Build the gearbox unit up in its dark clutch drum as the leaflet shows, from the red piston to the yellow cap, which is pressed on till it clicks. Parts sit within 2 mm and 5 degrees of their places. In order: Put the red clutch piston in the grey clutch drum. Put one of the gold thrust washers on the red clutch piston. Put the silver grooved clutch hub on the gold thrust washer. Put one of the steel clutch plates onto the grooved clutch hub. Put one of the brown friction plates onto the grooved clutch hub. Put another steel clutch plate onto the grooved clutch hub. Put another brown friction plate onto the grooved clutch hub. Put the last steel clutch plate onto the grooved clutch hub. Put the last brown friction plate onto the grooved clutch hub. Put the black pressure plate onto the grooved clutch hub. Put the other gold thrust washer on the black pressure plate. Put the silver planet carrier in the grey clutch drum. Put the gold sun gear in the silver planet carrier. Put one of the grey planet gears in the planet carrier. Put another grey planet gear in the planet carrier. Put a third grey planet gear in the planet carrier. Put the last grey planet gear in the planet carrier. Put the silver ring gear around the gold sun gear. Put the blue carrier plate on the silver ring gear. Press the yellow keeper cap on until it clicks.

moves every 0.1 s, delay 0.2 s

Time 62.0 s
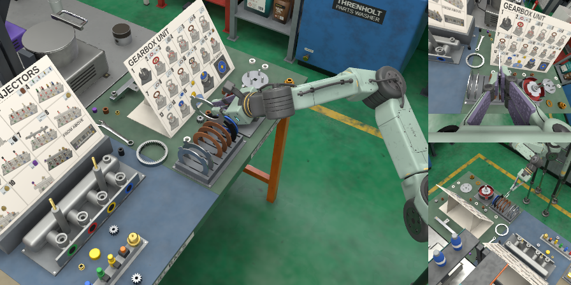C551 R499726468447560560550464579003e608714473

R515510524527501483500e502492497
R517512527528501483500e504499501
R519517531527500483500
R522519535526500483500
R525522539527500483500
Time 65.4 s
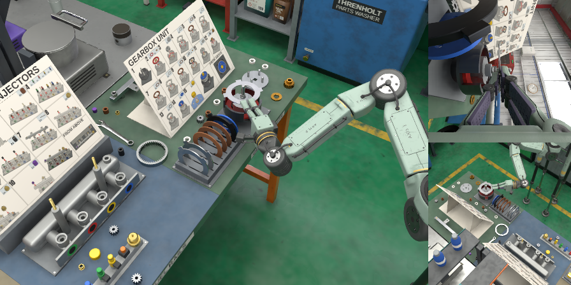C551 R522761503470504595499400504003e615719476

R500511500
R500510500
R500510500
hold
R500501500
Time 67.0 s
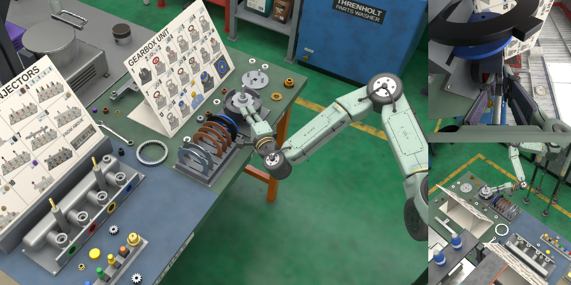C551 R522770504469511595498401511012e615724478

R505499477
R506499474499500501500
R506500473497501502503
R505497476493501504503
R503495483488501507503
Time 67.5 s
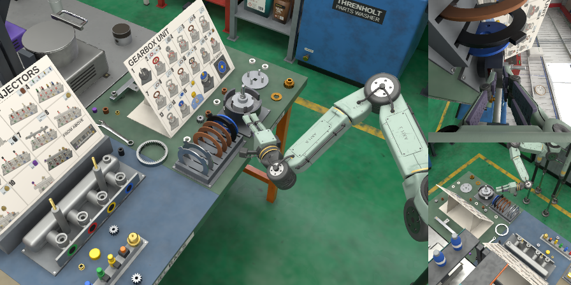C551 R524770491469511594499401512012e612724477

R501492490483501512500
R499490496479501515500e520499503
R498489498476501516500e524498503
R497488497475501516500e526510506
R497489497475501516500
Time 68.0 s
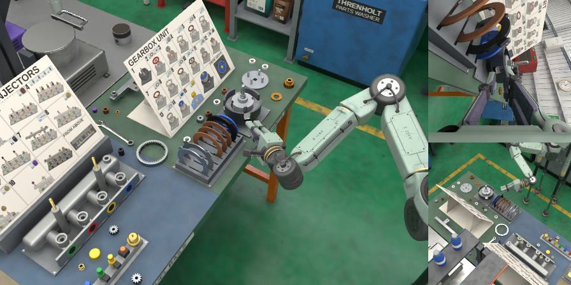C551 R525766485466532588519410540015e620725479

R497489497475501517500
R498488496476501517500
R498488496476501516500
R497488497475501517500
R497488498476501516500
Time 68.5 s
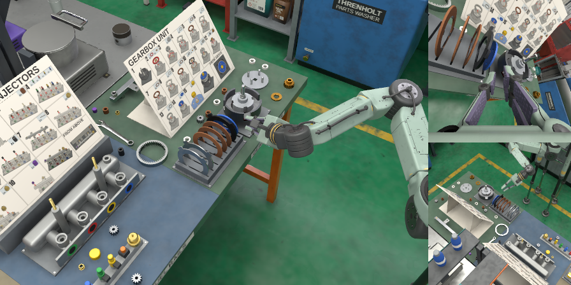C551 R524760482453557568544448573015e633738482

R497490497479501514500
R498491497481501513500
R498494498487500509500
R499496499492500506500
hold
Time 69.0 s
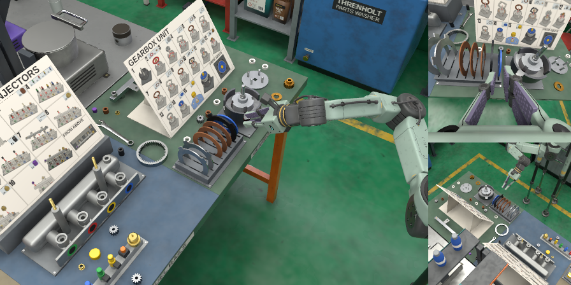C551 R522754481438565544553494584015e638752483

hold
R500500500
hold
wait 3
R496502498
R491504495
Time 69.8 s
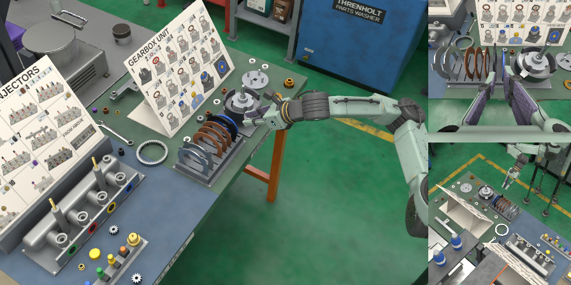C551 R522753481435564541553500584015e639753482

R484508492
R478511489
R477513491
R479513495
R483513500
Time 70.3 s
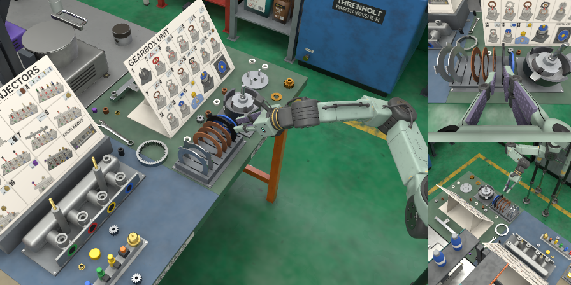C551 R514757477435564541553500585015e632753483

R487511504
R491509506
R494506504
R497504502
R499501501
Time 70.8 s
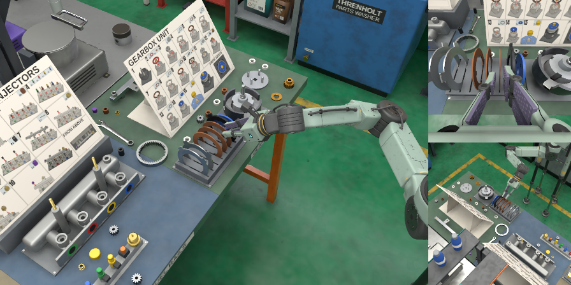C551 R506763478435564541554500584015e625756482

hold
R500500500500500500485
hold
hold
hold
hold
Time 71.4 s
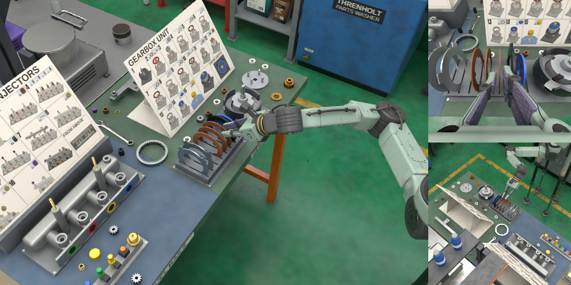C551 R506764479435564541554500584006e625756482

hold
hold
hold
hold
hold
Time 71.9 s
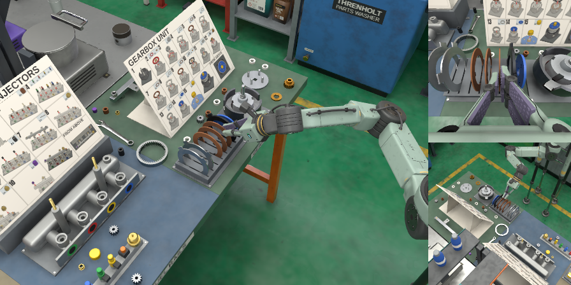C551 R506764479435564541554500584002e625756482

R500493500
R500486500
R500474500
R500463500
R500453500
R500448500
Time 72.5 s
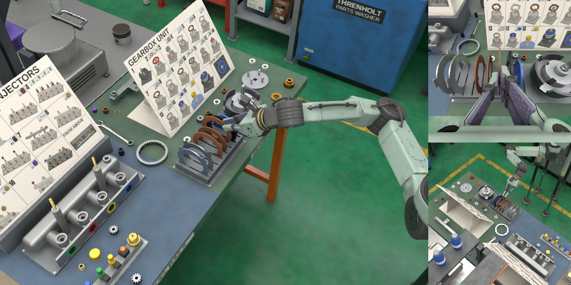C551 R506753479435564541554500584002e623750482

R500448500501501499500e492464497
R501452502504501498500
R502464503508500496500
R503479505513500493500
R504492508518500489500
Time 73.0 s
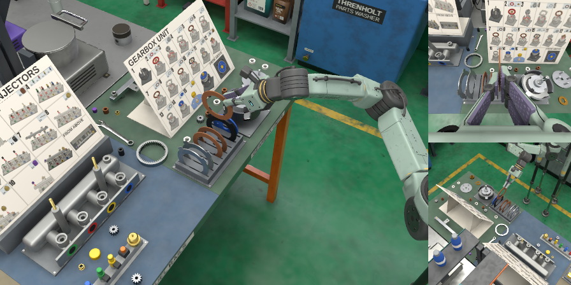C551 R506728479438565545554493584002e618732480

R505501509522500487500
R506506510525500486500
R507507510525500485500
R507508510525500484500
R507509511525500484500e500477491
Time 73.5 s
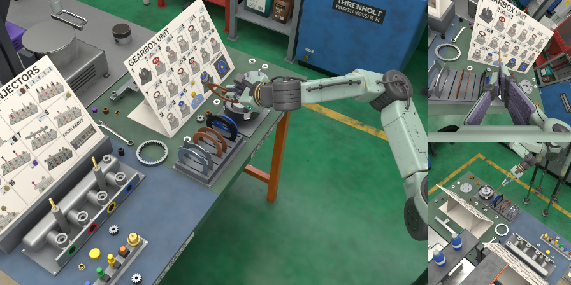C551 R509728484454554570546447571002e617719477

R509511513525500485500
R511514517525500484500
R513518520525500484500
R514520523524500485500
R514520523523500486500e504505503
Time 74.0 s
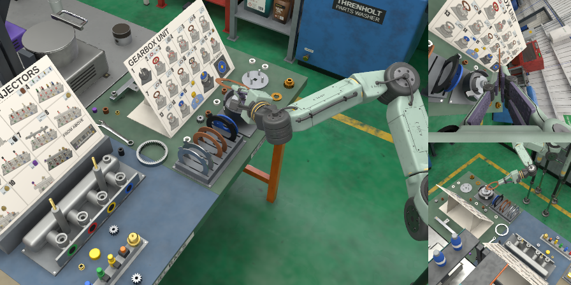C551 R515735493467527590523409535002e618710473

R514520522521500487500e503511506
R511521517517500489500e501508504
R508522511511500492500
R504528505506500496500
R501533502
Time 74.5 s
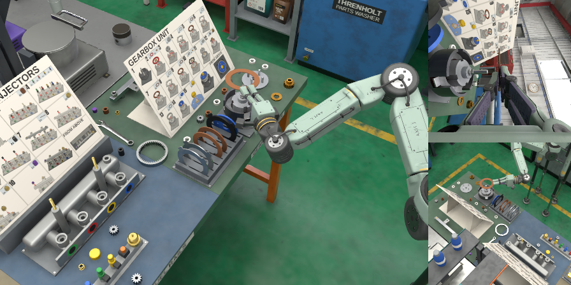C551 R521747503470501595501400502002e618713475

R500529501
R499517500
R500508500
hold
hold
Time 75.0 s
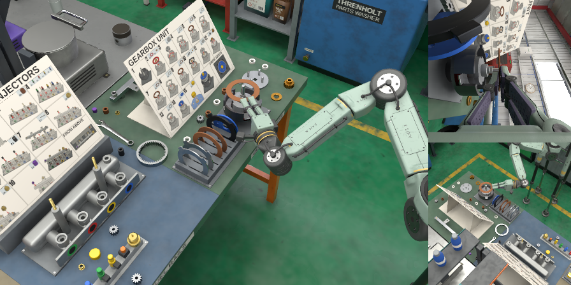C551 R521759503470500595500400500002e615719477

hold
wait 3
R500504500498500500500
R500510500495501499500
R500514501494501498500
R500516501494500499500
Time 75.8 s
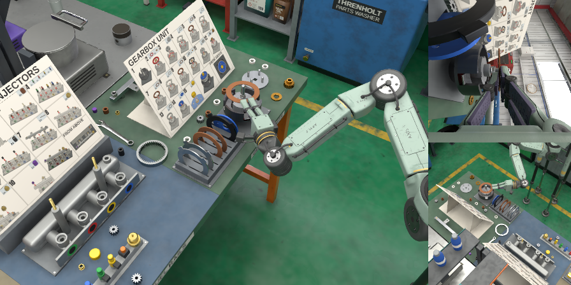C551 R521760503470502595500400502002e615719477

R501515500496500500500
R501512500
R500510500
R500508500
R500505500
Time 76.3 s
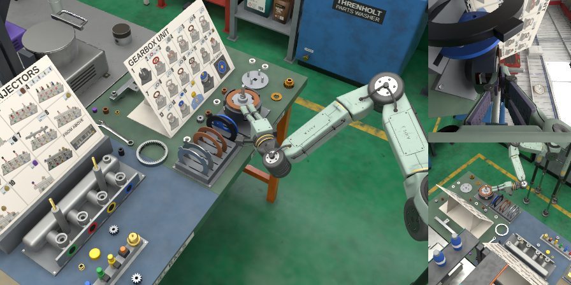C551 R522768504471510595498400510002e615724478

hold
hold
hold
R500500500500500500510
R500501500500500500506
hold
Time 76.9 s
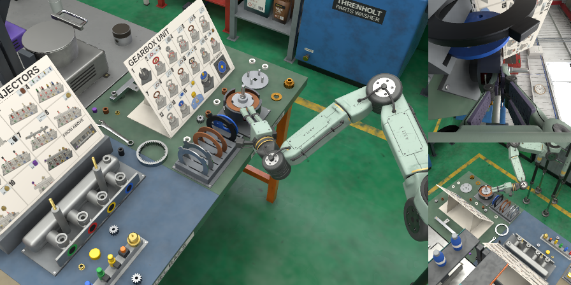C551 R522769504471510595498400510003e615725478

hold
hold
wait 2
R501500494
R503500488
R504500481
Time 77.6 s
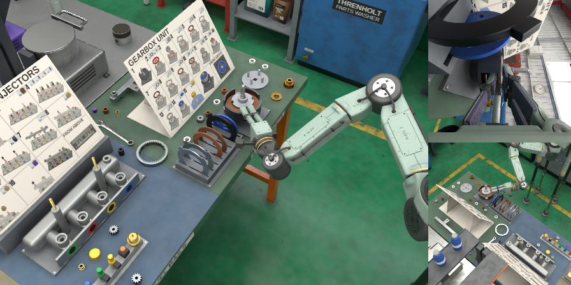C551 R522770503471510595498400510012e614725478

R505499477
R505499474499500500500
R505499471497500502503
R502497472493501505500
R498495474488501508500e495500499
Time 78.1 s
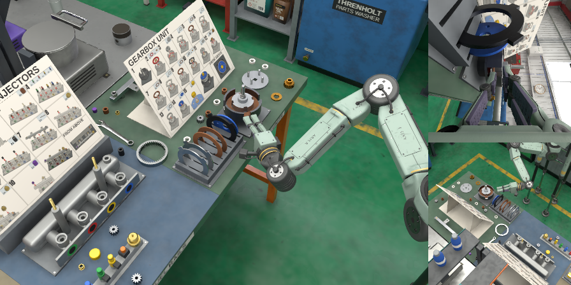C551 R524769491470511595499401511012e612725478

R493493479482501512500e500496499
R490490481478501515500e504502501
R489489482476501516500e507499501
R488489482475501516500e508501502
R488488481476501516500
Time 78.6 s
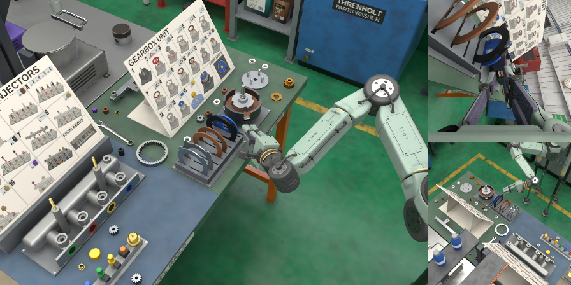C551 R520765477466536587523413544015e612725478

R487488481475501517500
R487489481475501517500
R488489481476500517500
R488488481476500517500
R488488482476501516500
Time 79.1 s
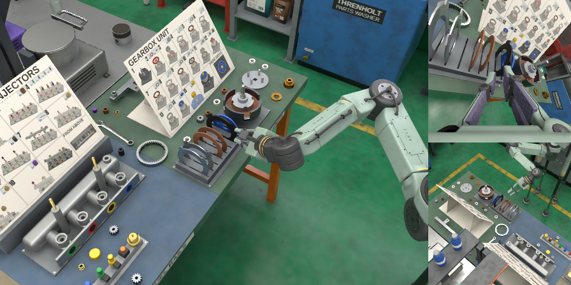C551 R514759467452558565546453576015e615735480

R488489483478501515500
R490491485481500513500
R493494490487500509500
R496497494493500505500
R498498497497500503500
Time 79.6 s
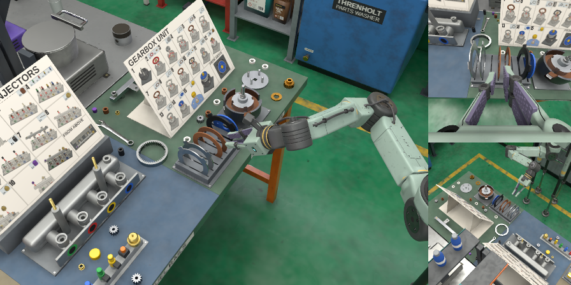C551 R508753459437565543554496584015e615748481

R500499499499500501500
hold
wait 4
R496502498
R491505495
R483509491
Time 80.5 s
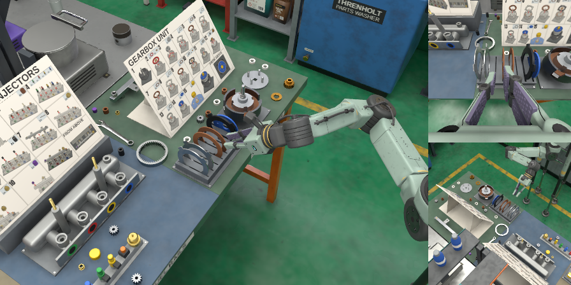C551 R508753458435564541554500584015e615749481

R478511489
R476513491
R478513495500500499500
R483513501
R487512505
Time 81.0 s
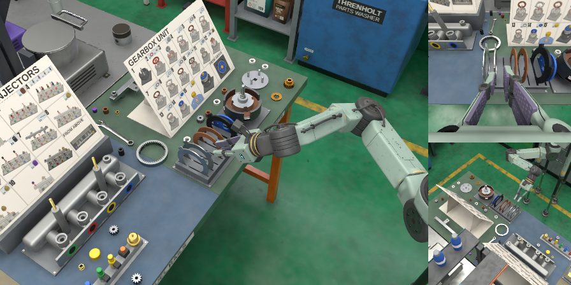C551 R497758454436565541554500584015e604750479

R491510505
R493506503
R497503502
R499501501
hold
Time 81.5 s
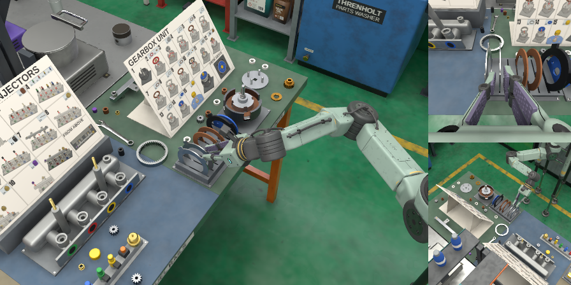C551 R491763455436565541554500584015e602752478

R500500500500500501485
hold
hold
hold
hold
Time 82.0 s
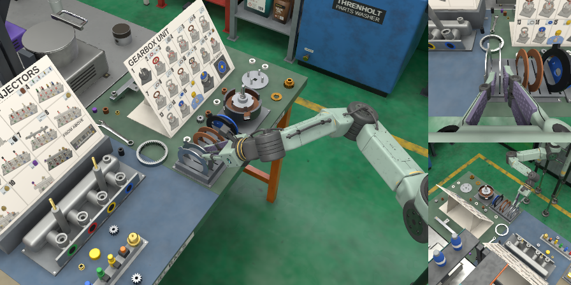C551 R491764456435564541554500584007e602752478

hold
hold
hold
hold
hold
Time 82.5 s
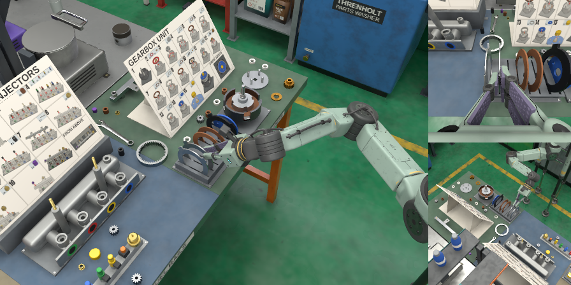C551 R491764456436564541554500584003e602752478

R500493500
R500484500
R500470500
R500459500
R500448500
R500442500501500500500e493462494
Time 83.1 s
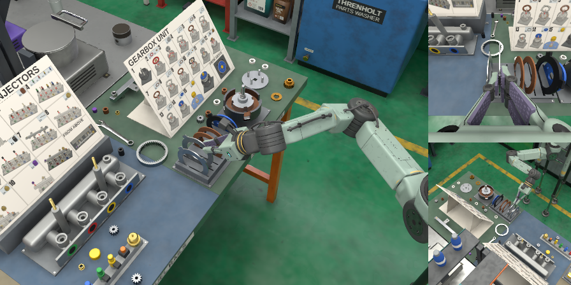C551 R491752456436565541554500584003e600746477

R502447502504500498500e494463493
R504455506507500497500e495467492
R506471511512500494500
R509486515517500490500
R512498520522500487500
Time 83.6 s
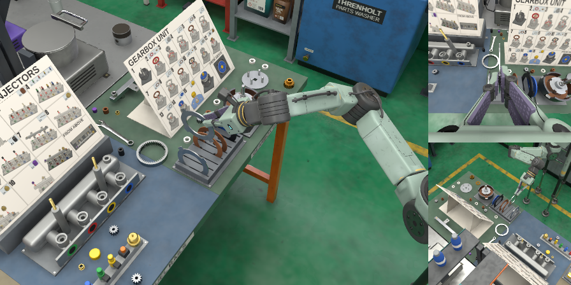C551 R492727458439565545553492584003e597730474

R514505523525500485500
R516508525528500484500
R515508524527500484500
R517510527527501483500
R519512530527500483500e515481497
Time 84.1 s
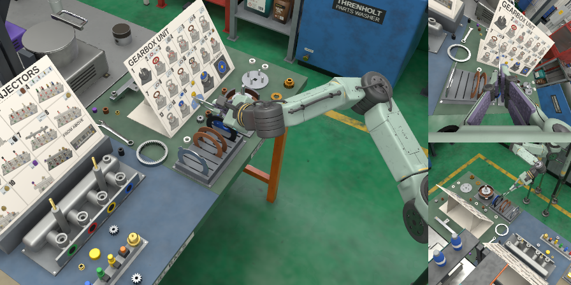C551 R500729471457550575542438566003e602716472

R522516535527500483500
R526519540527500483500
R527522544526500484500
R528523545525500484500e523501506
R524522537520500487500e519511510
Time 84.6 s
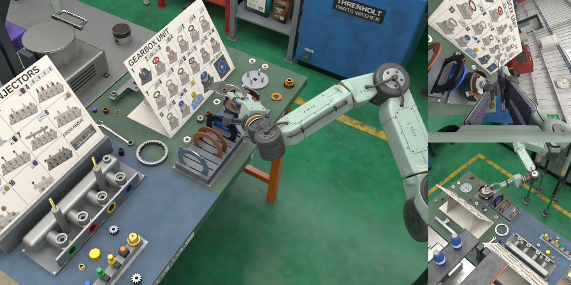C551 R512737488468521592518406528003e610709471

R517523526514500491500e511512508
R509529514508500495500e500514506
R503534505
R501529501
R500520500500500500500
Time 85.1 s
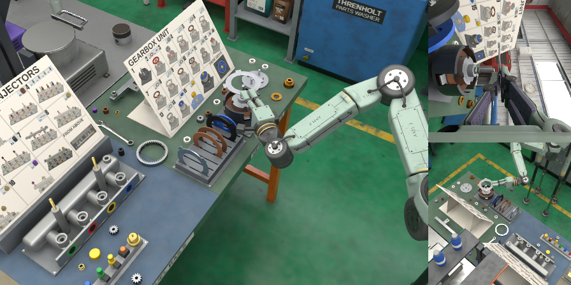C551 R521753503470500595500400500003e617716476

R500509500
hold
hold
hold
R500499500501500500500
hold
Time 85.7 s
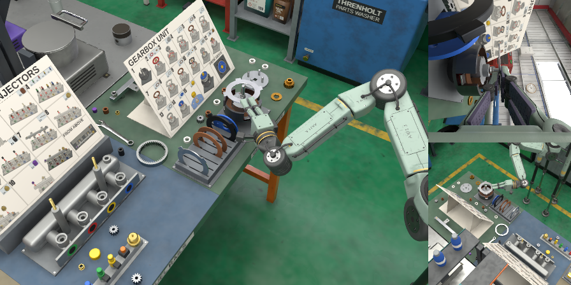C551 R521759503470501595500400501003e615719476

hold
R500504500498500500500
R500509500495500499500
R500513501494500499500
R501515501494500499500
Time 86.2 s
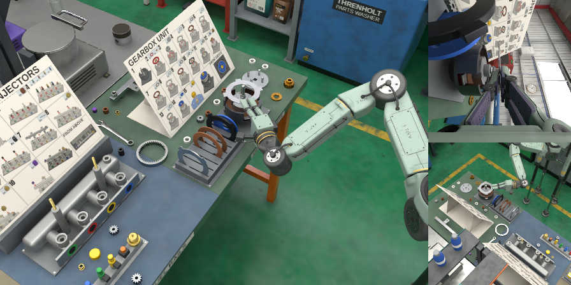C551 R521761503470504595499400504003e615720477

R501514500
R500512500
R499509500500500500500
R500507500
R501504500
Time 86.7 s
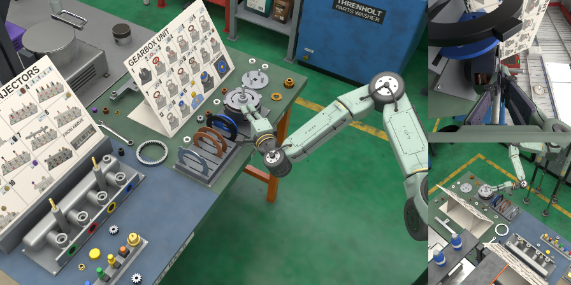C551 R521768504470510595498400510003e615723478

R500502500
hold
hold
R500499500500500500510
R500499500500500500506
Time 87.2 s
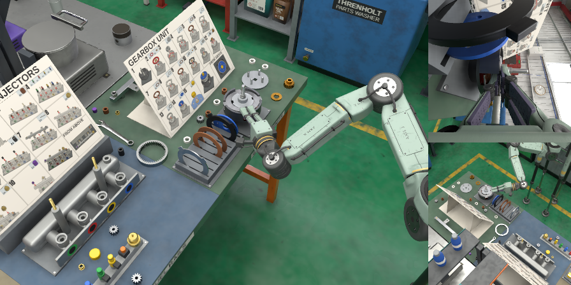C551 R521769504470510595498401510003e615724478

hold
hold
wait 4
R502500494
R503500487
R504500481
